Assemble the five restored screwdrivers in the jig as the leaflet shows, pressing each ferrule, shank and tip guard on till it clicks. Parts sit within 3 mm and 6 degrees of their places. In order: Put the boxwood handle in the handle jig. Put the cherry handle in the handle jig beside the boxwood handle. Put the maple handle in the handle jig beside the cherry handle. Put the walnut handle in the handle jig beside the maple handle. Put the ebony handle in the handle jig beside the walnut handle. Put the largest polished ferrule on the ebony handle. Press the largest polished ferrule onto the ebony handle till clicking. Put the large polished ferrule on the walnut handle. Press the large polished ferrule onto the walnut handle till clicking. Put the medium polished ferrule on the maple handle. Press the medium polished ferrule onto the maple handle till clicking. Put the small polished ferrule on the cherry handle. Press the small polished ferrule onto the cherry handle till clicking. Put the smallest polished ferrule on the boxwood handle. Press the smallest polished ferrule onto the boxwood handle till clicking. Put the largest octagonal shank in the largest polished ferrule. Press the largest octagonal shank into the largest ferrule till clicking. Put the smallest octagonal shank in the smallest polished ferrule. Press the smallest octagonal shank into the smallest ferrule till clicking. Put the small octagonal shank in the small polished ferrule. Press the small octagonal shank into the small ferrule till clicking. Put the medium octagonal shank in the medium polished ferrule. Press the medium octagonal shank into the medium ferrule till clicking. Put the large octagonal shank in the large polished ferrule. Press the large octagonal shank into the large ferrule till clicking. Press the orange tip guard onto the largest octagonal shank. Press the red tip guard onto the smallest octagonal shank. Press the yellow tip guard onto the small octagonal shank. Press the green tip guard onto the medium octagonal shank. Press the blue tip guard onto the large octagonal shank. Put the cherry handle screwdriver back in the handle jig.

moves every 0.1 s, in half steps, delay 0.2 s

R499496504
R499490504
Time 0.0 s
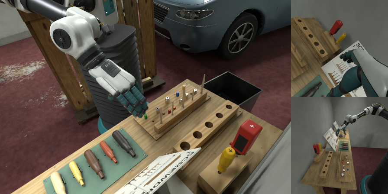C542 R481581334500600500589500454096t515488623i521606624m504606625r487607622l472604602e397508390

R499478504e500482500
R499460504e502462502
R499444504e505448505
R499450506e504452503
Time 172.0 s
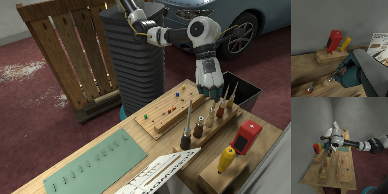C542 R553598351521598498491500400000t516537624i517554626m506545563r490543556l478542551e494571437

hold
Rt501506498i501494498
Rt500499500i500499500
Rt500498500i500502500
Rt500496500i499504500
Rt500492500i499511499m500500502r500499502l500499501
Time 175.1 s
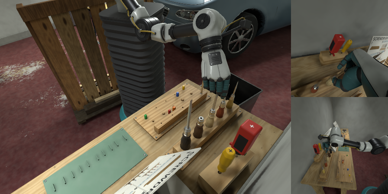C542 R557593354520598497491499400017t515525624i515569626m506544574r490540566l479539560e499569438

R493512586500506500500
R474520590500506498500m500499498
R462526592500506498500m500499498
R457528588500506500500
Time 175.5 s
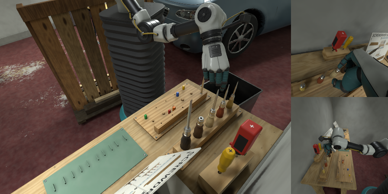C542 R559593365520598497488500401019t515523624i515571626m506544576r490540566l479539560e499575445

R459532588502506500500
R467538587502506500500
R482552579500506502500
R497562567500508502500
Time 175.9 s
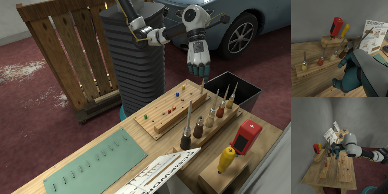C542 R551599384521598496484500401019t515523624i515571626m506544575r490540566l479539560e490588459

R509560549
R516546530500504500500
R512524513
hold
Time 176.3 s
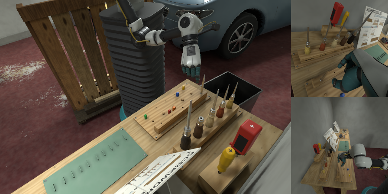C542 R549611398520598495479500402019t515523624i515571626m506543575r490540566l479539560e488593474

hold
hold
R514506498t500505500i500494500
R528516496
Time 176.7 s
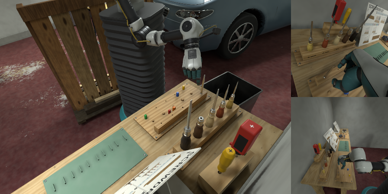C542 R551615399520598495478500402019t515523624i515571626m506543575r490540566l479539560e488593475

R528524496t500505500i500493500
R518526498t500504500i501493500
R508518499t500504500i501493500
R500508502t500504500i501493500
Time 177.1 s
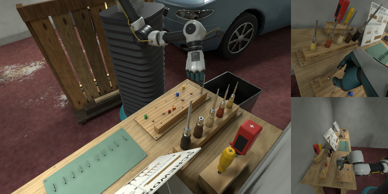C542 R555618398520598495478500402011t515528624i515565626m506543574r490540566l479539560e491592475

Rt499504500i500493500
Rt499504500i500493500
R500496502t500504500i501494499
Rt500501500
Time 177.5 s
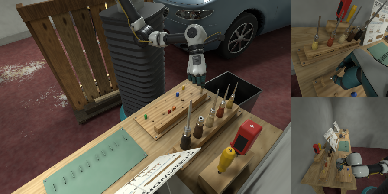C542 R556622398520598495478500402002t515533624i516556626m506543574r490540566l479539560e491592475

Rt501505498i501494498m500500499r500500499l500500499
R501494504t501510497i501490497m500500497r500500497l500500498
R501476504t502514496i502488496l501500497
R501454504i502489496m500500497r500500497
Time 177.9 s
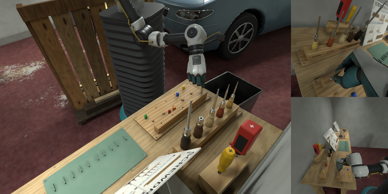C542 R556622398520598495478500402000t515533625i517552626m506543574r490540566l479539560e491592475

R501438504m500500497r500500497l501501497
R498440502t501512496m500500497r500500497
R497444490m500500497r500500497l500500498
R491450475t502513496i501491497m500500497r500500497l500500498
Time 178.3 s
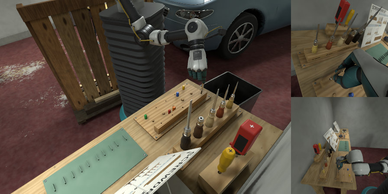C542 R556614398520598495478500402000t515533625i517551625m506544570r490540562l479539556e493591474

R483450448
R476454425502500500500m500500497r499501498l500501498
R474452411
R472452407
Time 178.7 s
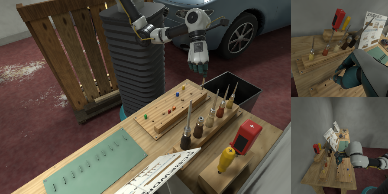C542 R554604392520598495478500402000t515533625i517551625m506544566r491540558l479540553e494589467

R472452409m500501498r500501499l500501499
R472454411
R472454409
R472456409r500501499
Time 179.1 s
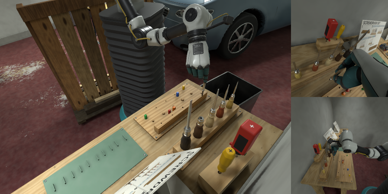C542 R549595372521598496478501402000t515533625i517551625m506544564r490541557l478541552e491582449

R472456407
R472456411
R476462428
R483470450
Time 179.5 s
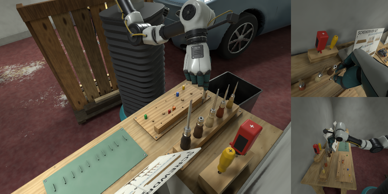C542 R543587352521598496478501402000t515533625i517551625m506545563r490542556l478541551e489572434

R493482475
R497490494
hold
hold
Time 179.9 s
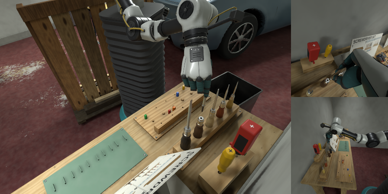C542 R539581340521598496478501402000t515533625i517551625m506545563r490542556l478541551e490563427

hold
R498506500498500500500t503514496i502491497r500501500
R500518500
R500524502
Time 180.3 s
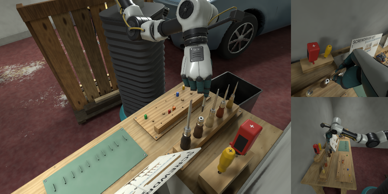C542 R539581340521598496478501402000t515533625i517551625m506545563r490542556l478541551e490563427

R500522502
R498516502
R499510504
R499504504
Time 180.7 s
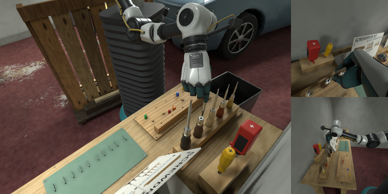C542 R539586339520598495478500402000t515534624i518552626m506545563r490543556l478541551e490565428

R499502504
R498504502
R500504502
R501502504
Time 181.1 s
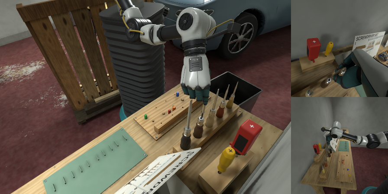C542 R539588339520598495478500402000t515534624i518552626m506545563r490543556l478541551e489566429

hold
hold
hold
R498508502
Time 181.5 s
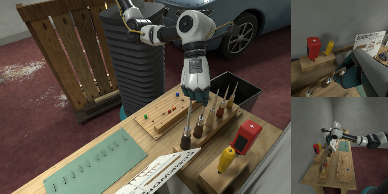C542 R539590339520598495478500402000t515534624i518552626m506545563r490543556l478541551e489566429

R496520503
R496526503
R496524503
R498512502
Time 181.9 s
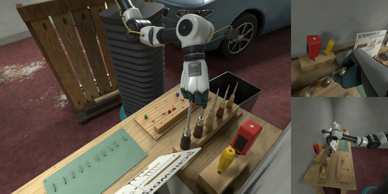C542 R539593339520598495478500402000t515534624i518552626m506545563r490543556l478541551e489567429

hold
hold
hold
R499498504t502510497i500493498
R499496504t501503499i500498499
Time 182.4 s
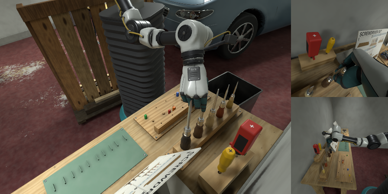C542 R539596339520598495478500402000t516534624i518552626m506545563r490543556l478541551e488568430

Rt500499500i500501500
Rt500497500i500503501
Rt500496500i500506501
Rt500492499i498518499m500499505r500498503l500499501
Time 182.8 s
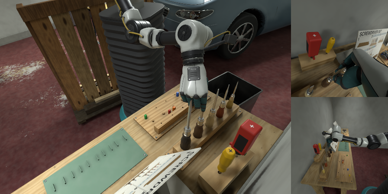C542 R539596339520598495478500402001t516531625i517551626m506545563r490543556l478541551e488568430

Rt500494499i498515499m500498507r500499503l501498506
Rt499500500i498508498m500499507r500498507
Ri499501500m500500503r500500504l500499502
Rt500503500m500500502r500500503l500500502
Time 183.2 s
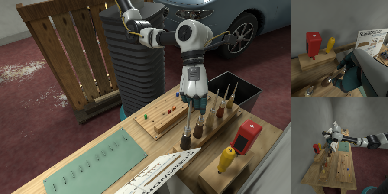C542 R539596339520598495478500402014t515525624i516566625m506543568r490542559l479540555e488568430

R500492502m500500502r500500502
R500474502t500501500m500500502
R501454504m500500502r500500502l500500502
R505448505m500500502r500500502
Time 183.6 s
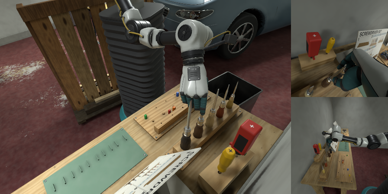C542 R539595339520598495478500402011t515528624i515566626m507543572r490541564l478539558e488568430

R511458511m500501502r500499501
R522474517r500499501
R531490520
R522504515
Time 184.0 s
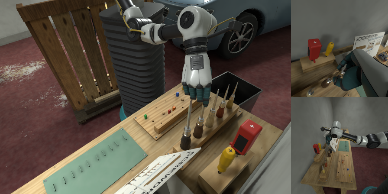C542 R540587340521598495478500402011t515528624i515566626m507543574r490540566l478539559e490565429

R507510507
R498514502
R498518502
R499520504m499500502
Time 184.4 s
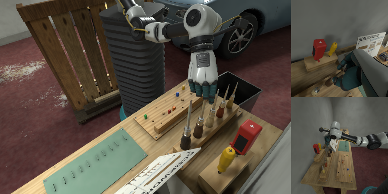C542 R544587342520598495478499402011t515528624i515566626m507543573r490540566l478539560e493565431

R499524504
R501526504
Rm500501504
hold
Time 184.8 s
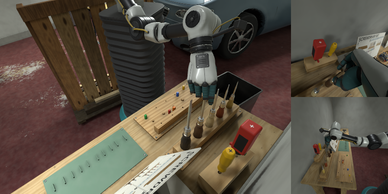C542 R544588342520598493478498402011t515528624i515565626m506543571r490540566l478539560e493565431

Rm500501505
Rm500501506
R501508508t500490500i500510500
R505482509m500501507
R513468521m499501506
R521464538500498498500m500500502
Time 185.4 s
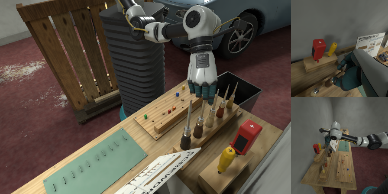C542 R544588342520598494478498402014t515526624i515568626m506543573r490540566l478539560e494565431

R508478558m500500499
R479492567500500500500
R450506565m500499498
R435518557m500500498
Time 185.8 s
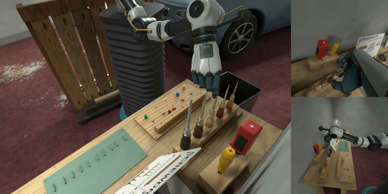C542 R547583348521598495479499402026t515519624i515575626m506544578r490540566l478539560e495567433

R438522549m500500498
R451520539
R471512528502502500500
R488502514
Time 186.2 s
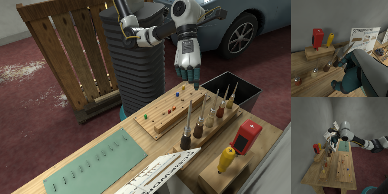C542 R536586360521598495478499402026t515518624i515575626m506544575r490540566l478539560e480578437

hold
R500498502
hold
hold
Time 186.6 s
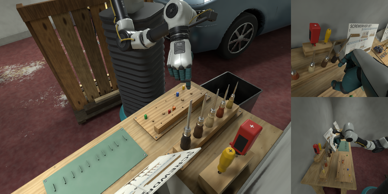C542 R532588364521598495477500403026t515518624i515575626m506544575r490540566l478539560e475581438

hold
Rt500499500i500501500
Rt500493501i501509501m499501510
Rt500482501i504519501m499510531
Rt500475499i504522499m499538546
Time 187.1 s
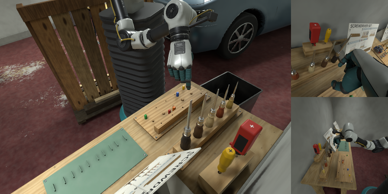C542 R532589364521598495477500403027t515518624i515576626m506544575r490540566l478539560e475581438

Rt500478498i506519498m501559537
Ri504511498m501543516
Ri504506499m501525502
Rm500510499
